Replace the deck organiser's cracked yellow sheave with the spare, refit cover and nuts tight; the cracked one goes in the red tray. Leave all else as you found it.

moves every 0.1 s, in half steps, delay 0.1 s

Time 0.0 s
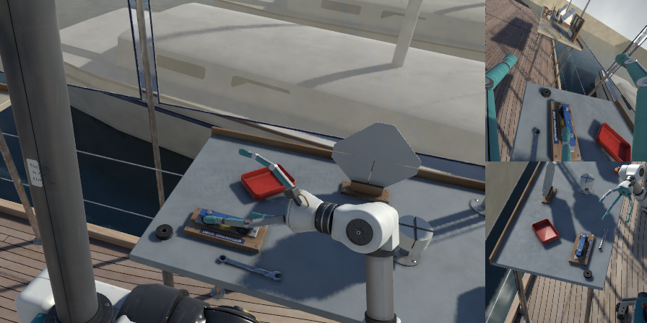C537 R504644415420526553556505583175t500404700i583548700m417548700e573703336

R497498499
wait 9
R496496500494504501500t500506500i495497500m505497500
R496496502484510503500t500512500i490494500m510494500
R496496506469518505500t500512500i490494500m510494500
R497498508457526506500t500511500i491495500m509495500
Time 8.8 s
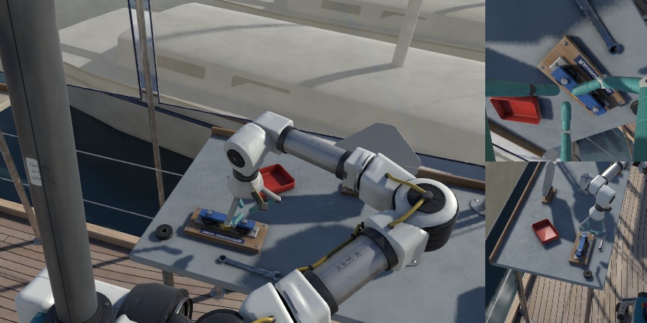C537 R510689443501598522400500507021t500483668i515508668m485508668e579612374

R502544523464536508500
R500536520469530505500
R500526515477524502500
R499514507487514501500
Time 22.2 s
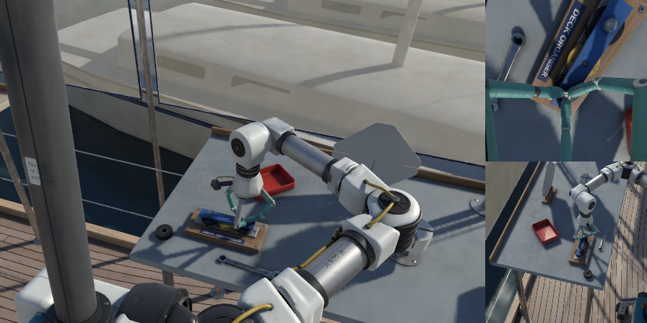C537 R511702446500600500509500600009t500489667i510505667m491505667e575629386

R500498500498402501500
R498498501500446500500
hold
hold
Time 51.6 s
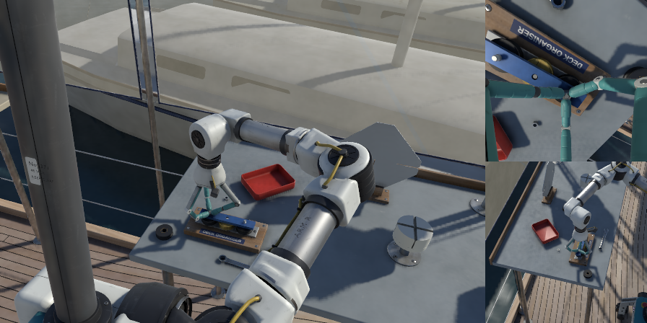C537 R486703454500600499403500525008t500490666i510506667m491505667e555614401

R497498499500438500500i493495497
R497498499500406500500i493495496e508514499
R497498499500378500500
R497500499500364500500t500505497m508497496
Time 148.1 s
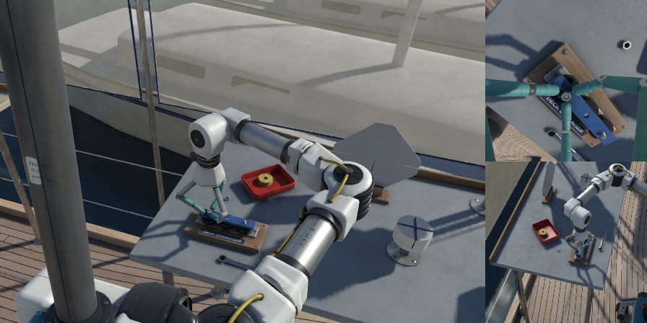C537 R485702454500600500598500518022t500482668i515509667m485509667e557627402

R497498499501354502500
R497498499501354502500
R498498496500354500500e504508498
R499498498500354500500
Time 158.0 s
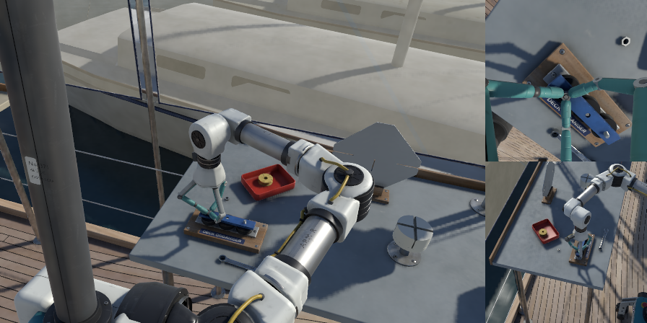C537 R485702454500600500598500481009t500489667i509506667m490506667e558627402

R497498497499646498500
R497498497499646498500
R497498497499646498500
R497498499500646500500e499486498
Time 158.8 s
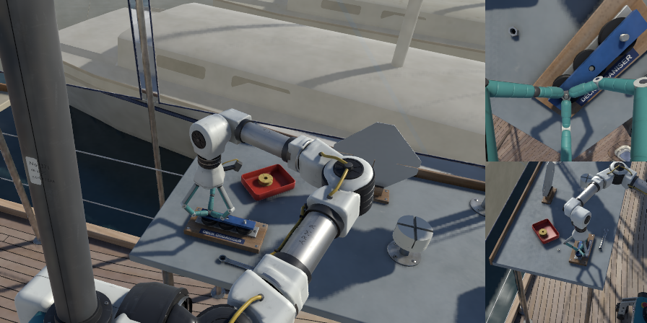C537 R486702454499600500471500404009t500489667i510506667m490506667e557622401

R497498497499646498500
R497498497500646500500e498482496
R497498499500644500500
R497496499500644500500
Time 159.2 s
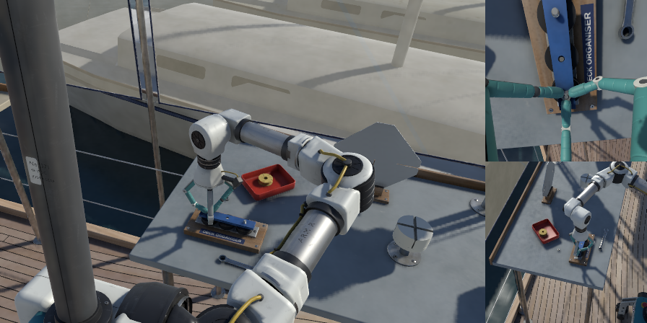C537 R486702454500600500409500458009t500489667i510505667m490506667e557619401

R497496499499638498500
R497496499499600498500
hold
R497496499500520500500
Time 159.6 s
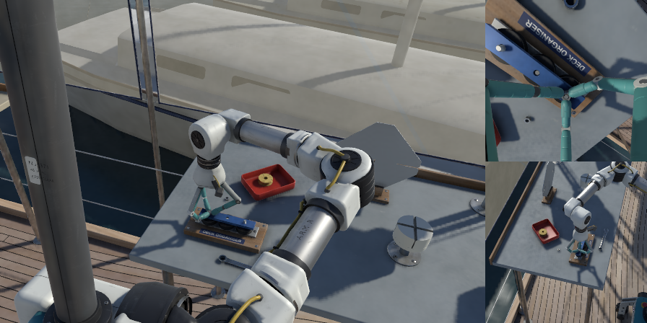C537 R486702454500600500401500517009t500489667i510505667m490506667e556618401

hold
hold
hold
R497496499500494500500t500502499i497499499m502498499
R497494499500488500500t500501500i499500500m501500500
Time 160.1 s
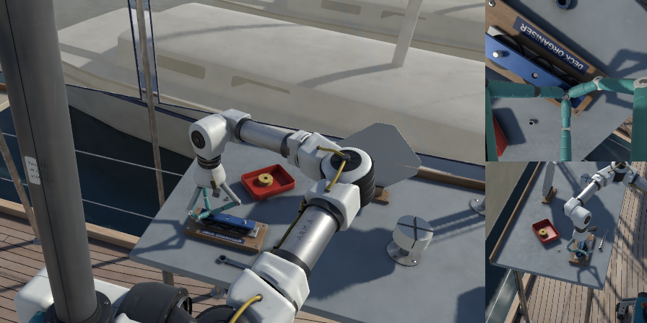C537 R486702454500600500402500521009t500489667i510505667m490506667e556617401

R497494499500472500500t500499500i501500500m499501500
R497496499500454500500t500498500i502501500m498501500
R497498499500420500500t500497499i502501499
R497498499502388499500t500497500i503502500m497502500
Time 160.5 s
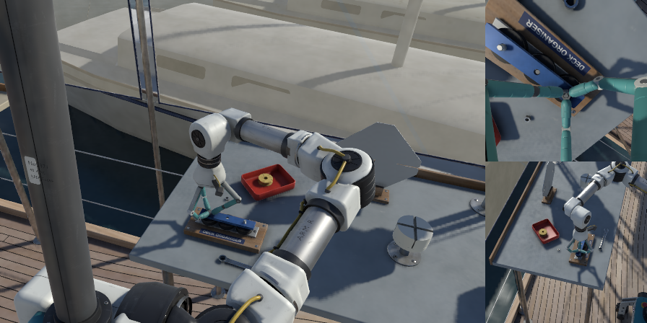C537 R485702454499600500400499504013t500487667i511506667m489506667e556618401

R497498499502366499500t500496500i503502500m497502500e504512500
R497498497502358499500
R497498497500354500500m498501500
R497498497500354500500
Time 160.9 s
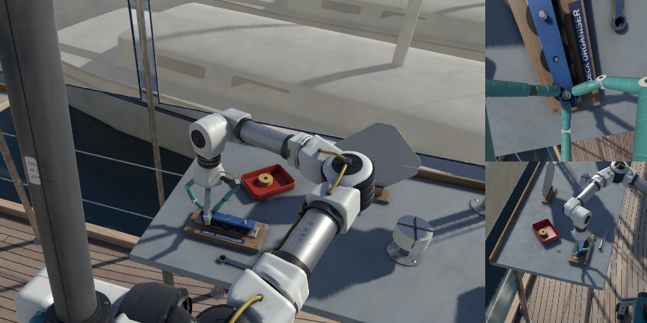C537 R485702454500600500424500435020t500483667i514508667m486508667e557621401

R497498499500354500500
R499498498502354499500
R497498499502354499500
R499498498502354499500e503512501
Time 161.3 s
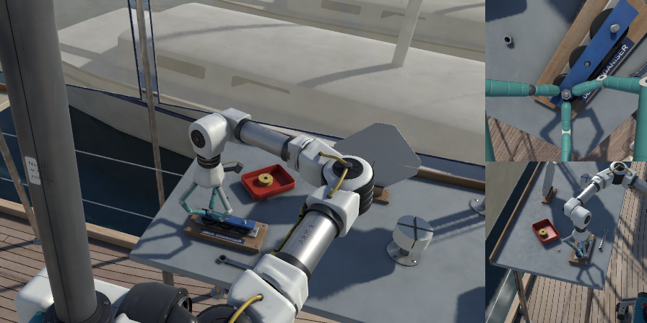C537 R485702454500600500498500400021t500483667i514508667m485509667e557624402

R497498499500354500500
R497498499500354500500
R497498499500354500500
R499498498500356500500
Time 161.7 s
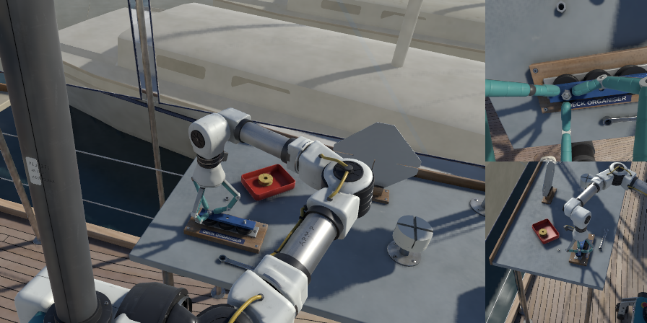C537 R485702454500600500573500432021t500483667i514508667m485509667e557626402

R499498498500356500500e504510498
R499498498500354500500
R497498499500354500500
R497498497500354500500
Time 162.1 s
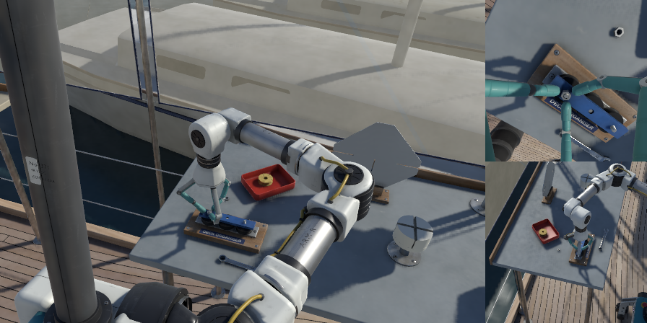C537 R486702454500600500600500508021t500483667i514508667m485509667e558627402

R497498499500354500500
R497498499501354502500e504508498
R497498499500354500500
R497498499500354500500
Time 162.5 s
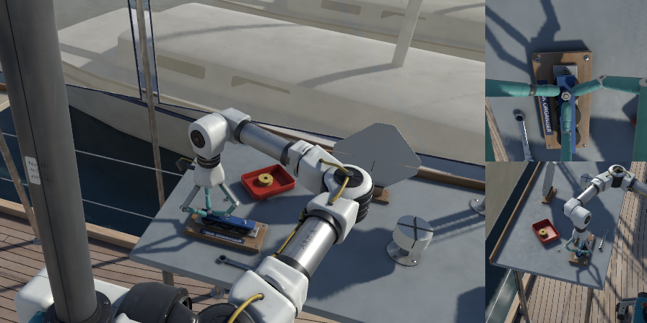C537 R485702454500600500568500573021t500483667i514508667m485509667e558629402

R497498499500354500500
R497498499500362500500
R499498498500402500500
R497498499500446500500
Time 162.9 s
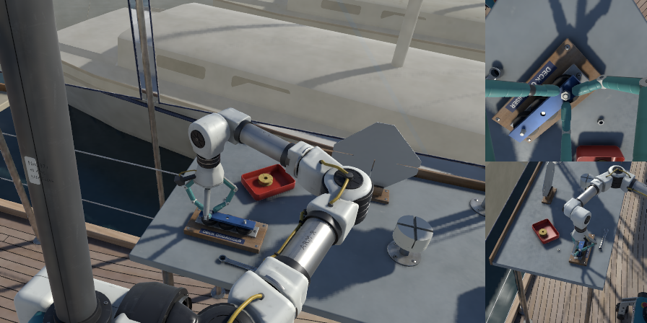C537 R485702454500600500492500600021t500483667i514508667m485509667e558630402

hold
hold
hold
hold
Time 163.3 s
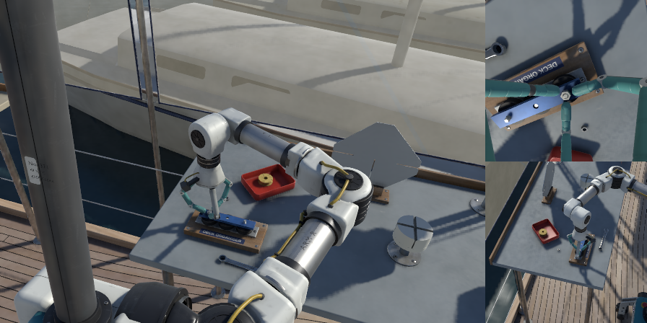C537 R485702454500600500469500595021t500483667i514508667m485509667e558631403

R498498496500504500500t500504500i496498500m504498500
R498498496500506500500
R499498498500510500500t500504500i496498500m504498500
R497498499502514499500t500504500i496497500m504497500
R497498499502526499500t500504500i496497500m504497500
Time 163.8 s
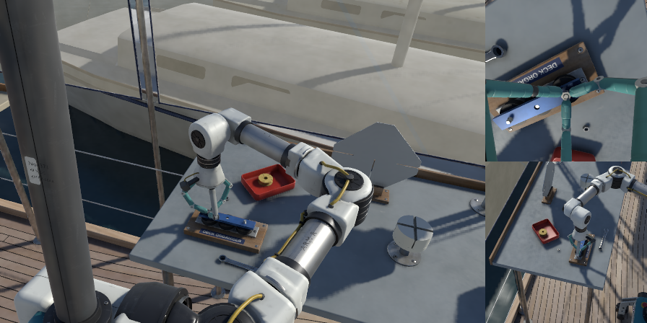C537 R485702454500600500474500596012t500488667i510506668m489506667e558631402

R497498499500542500500t500500501i500501500m500499500
R497498499500574500500t500502499i497499498m502499498e500496500
R497498499500608500500t500504497i494497496m505497496
R497498499500630500500t500503497i496498497m504498497
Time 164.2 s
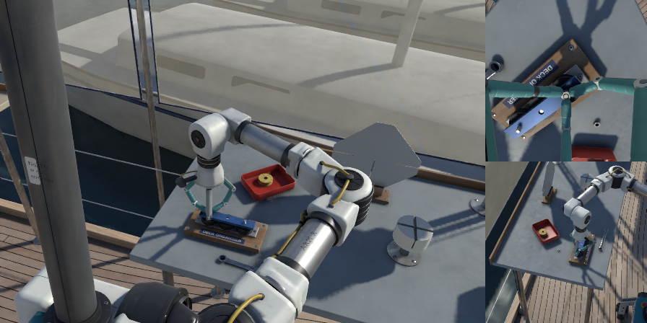C537 R485702454500600500501500600010t500488668i510506667m490506667e558631402

R497498499500640500500
R497498499500644500500i496498498m504497498e501490497
R497498499500644500500t500502499i495497497m505497497
R497498497500644500500
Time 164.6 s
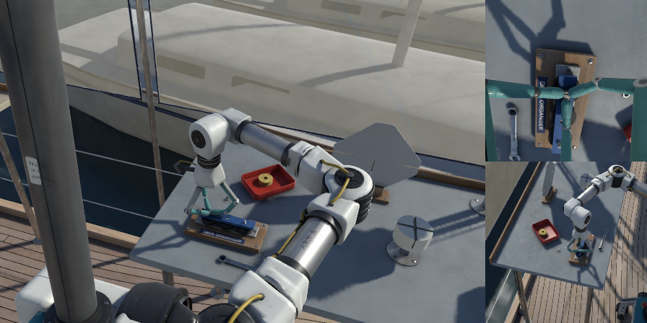C537 R485702454500600500579500561008t500490665i509505667m490506667e558628402

R497500497500644500500m506497497
R497500497499644498500t500501500
R497500497499644498500e501486497
R497500497499644498500t500502500
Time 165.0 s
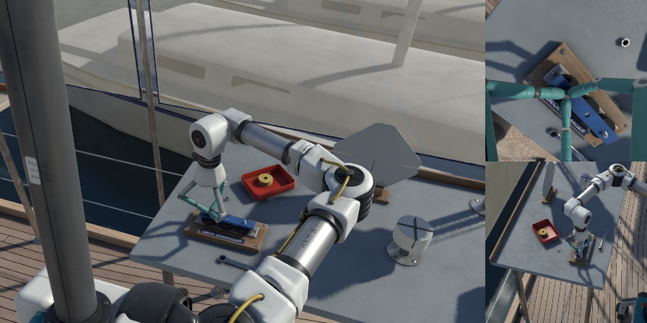C537 R486702454500600500599500483008t500491665i509505667m490506667e558627402

R497500497500644500500
R495500498500644500500m505497497
R496500500500644500500
R497500499499644498500
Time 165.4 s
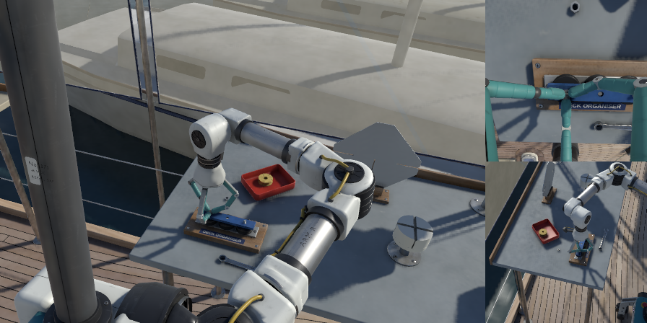C537 R485702454499600500554500416007t500491665i509505667m491506667e558625402

R497500499499644498500e499488498
R497500499499644498500
R497500499499644498500
R497500499500644500500
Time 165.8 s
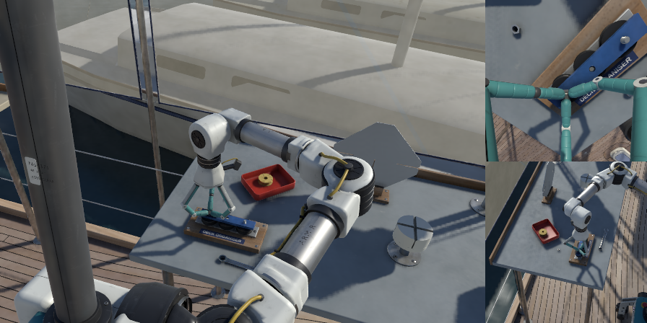C537 R486702453500600500475500403007t500491665i509505667m491505667e557623402

R497500499500644500500e497486499
R497500499500644500500
R497500499500644500500
R497500499500644500500
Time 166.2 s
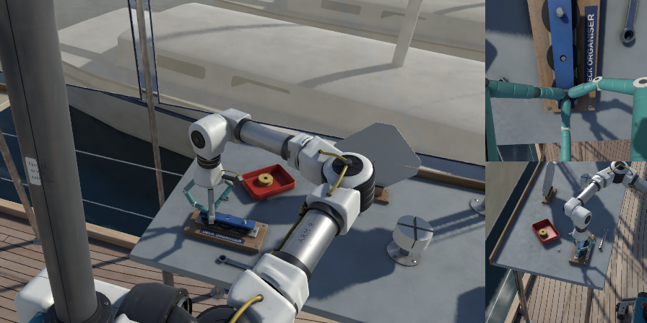C537 R485702454500600500412500453008t500491665i510505667m491506667e557620401

R497500499500636500500
R497500499498598501500
R497500499498554501500
hold
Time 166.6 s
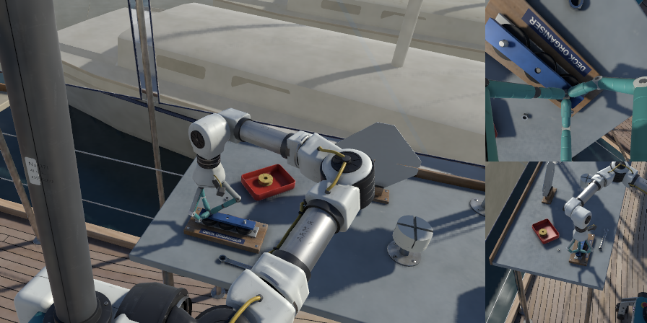C537 R485702454500600500401500513008t500491665i510505667m491506667e556618401

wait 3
Rt500501500i497499499m502498499
R497498499t500499500i499500500m501500500
R497496499i501501500m499500500
R497494499t500498500i502501500m498501500
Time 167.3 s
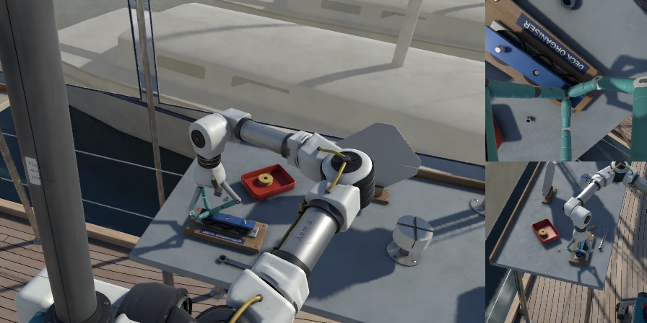C537 R485702454499600500401499515008t500490665i510505667m491506667e556618401

Rt500497500i503502500m497502500
Rt500496500i504502500m496502500
Rt500495501i503502500m496502500
Rt500496502i502502500
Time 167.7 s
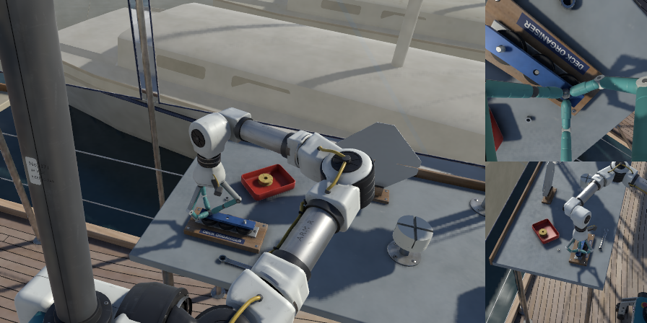C537 R485701454499600500401499515016t500487665i514507667m487508667e556618401

hold
hold
R499482498
R500466500500496500500t500502499i497498499m503498499
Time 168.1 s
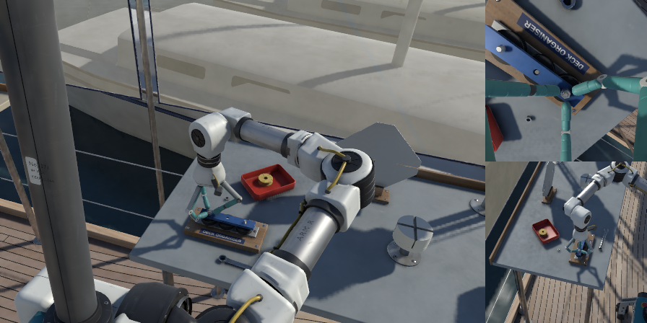C537 R485701454499600500401499515021t500483667i515508667m485509667e556618401

R504458514500470500500t500501500i499500500m501499500
R509462529500440500500t500502499i497499499m502499499e491492504
R514478546500408500500t500499501i501501501m499501501
R519490555502390499500
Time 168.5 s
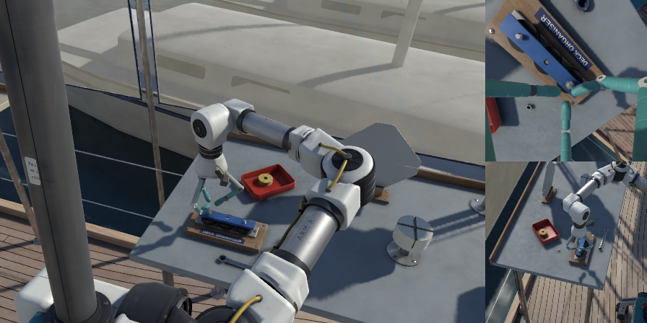C537 R487695458499600500401499488017t500485667i513507667m487507666e555616401

R520500559502380499500t500499501
R520502563502376499500
R520502563502374499500
R520502563502374499500
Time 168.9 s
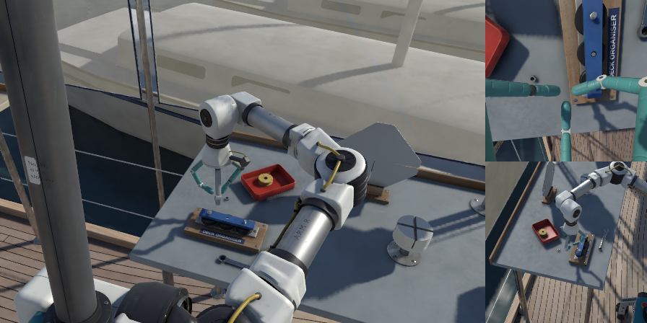C537 R490695467499600499425499433020t500484668i514508668m486508667e554619403

R522502563502376499500
R520510559502378499500
R518532553502392499500
R515558542502410499500
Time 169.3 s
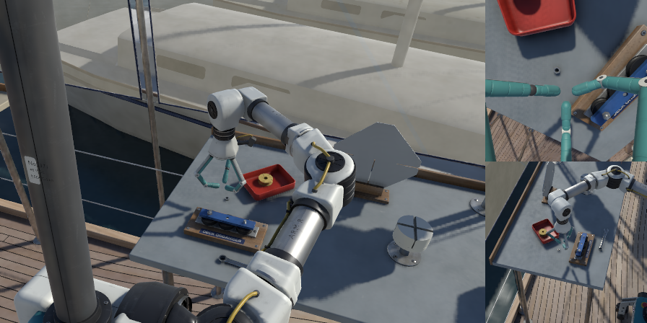C537 R494697479500600499494499400020t500484668i514508668m486508667e548624408

R510570526502442499500
R504564514
R499540503
hold
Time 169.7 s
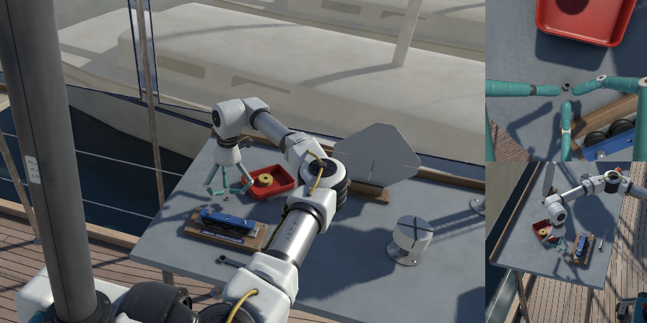C537 R496707482500600500519500402020t500484668i514508668m486508667e547630409

R497504497
hold
hold
hold
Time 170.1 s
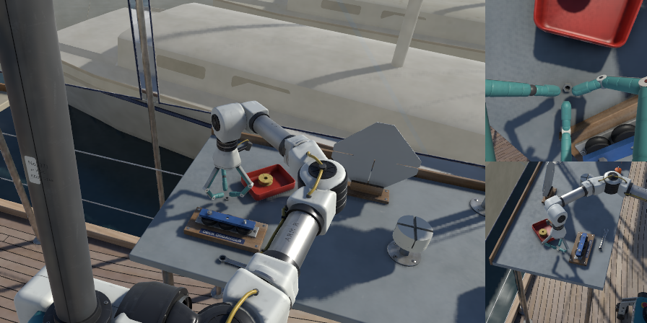C537 R496709482500600500520500402020t500484668i514508668m486508667e547631409

R499508498500504500500
R501518497500506500500
R501526497500506500500
R501524497500504500500
R499520498
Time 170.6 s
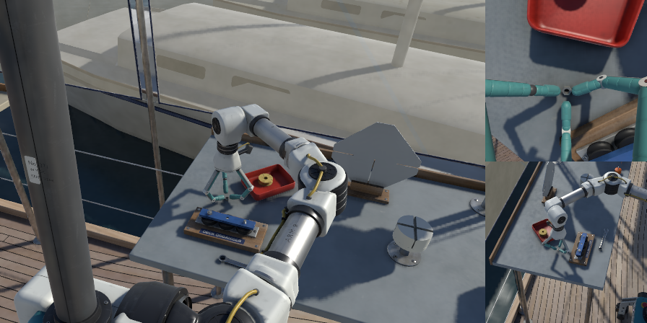C537 R496713482500600500517500401020t500484668i514508668m486508667e548633409

R499514498500502500500
R499508498
hold
hold
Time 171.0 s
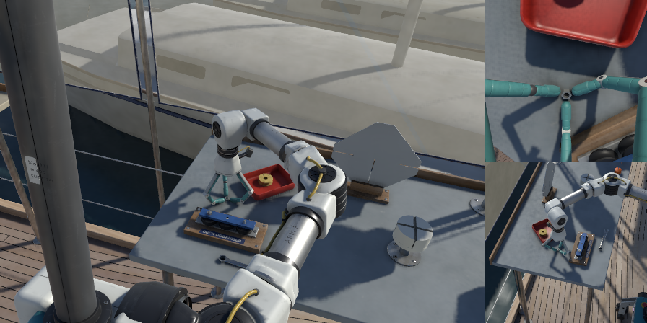C537 R496715482500600500516500401019t500484667i514508668m486508667e548634409

Rt500505500i495497500m504497500
hold
R497500499m504497500
Rt500504501i495497500m504498500
Rt500501499i497498498m503499498
